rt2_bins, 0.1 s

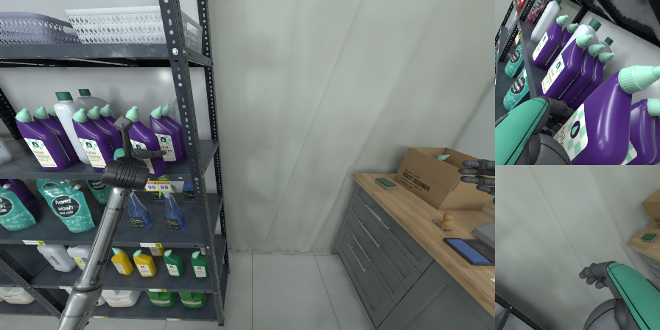R 333 -393 147, 56 79 -25, 82 -57 0, 96, tips 15 -17 120, 22 111 122, 4 111 123, -13 112 119, -28 109 99. L 575 323 92, 96 -12 -26, -13 -99 0, 77, tips 16 -1 124, 20 -92 125, 3 -93 126, -13 -93 122, -27 -89 109. Base. Camera 94 1 299, 89 1 -46, 1 -100 0

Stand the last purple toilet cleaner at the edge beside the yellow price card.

0 128 128 128 128 128 128 0 128 128 128 128 128 128 128 128 128 128 128 128 128 128 128 130 128 127 128 128 131 90 128 128 128 128 128 128 128 128 128 128 128 128 128 128 128 128 128 128
